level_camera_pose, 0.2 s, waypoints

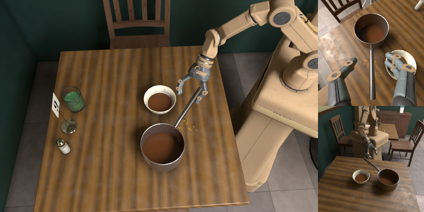R 114 829 547, -35 76 -54, -84 0 54, 60, tips 0 -38 122, 10 37 123, -10 37 123. Camera 1032, 0 86 52, 100 0 0
R528707387465576446416500554060t500500500i500500500m500500500

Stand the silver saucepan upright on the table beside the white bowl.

done
